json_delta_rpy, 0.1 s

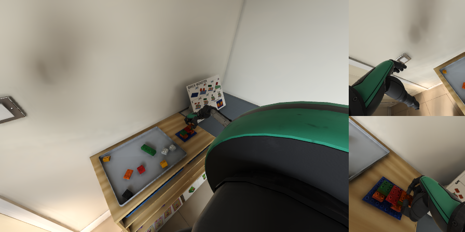R 442 -607 52, 3 1 -100, 100 -4 3, 8, tips 18 31 107, 19 62 108, 6 45 63, -10 43 56, -22 42 51. L 494 72 521, 1 1 -100, -100 0 -1, 96, tips 15 12 123, 21 -106 124, 4 -106 125, -13 -107 122, -28 -104 102. Base. Head -45 37. Camera 71 -62 645, 55 -57 -61, -71 -70 2

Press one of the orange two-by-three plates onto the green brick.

{"right": {"position": {"x": -0.8, "y": -0.1, "z": -0.5}, "grip": 0.00}}
